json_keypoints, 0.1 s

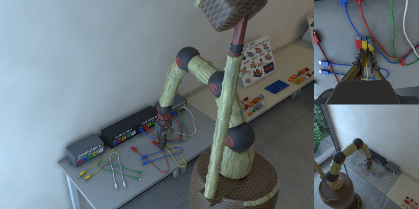R 557 2 23, 0 0 -100, 1 -100 0, 13. Base. Camera -592 879 1423, 65 -46 -61, -57 -82 3
{"arm": {"points": [556.7, 2.3, 142.9, 557.0, 18.7, 22.9, 557.3, -14.2, 22.9]}, "base": [0.0, 0.0, 0.000]}

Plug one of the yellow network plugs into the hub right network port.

{"arm": {"points": [555.5, 2.5, 136.9, 556.1, 18.9, 16.9, 556.5, -14.0, 16.9]}}
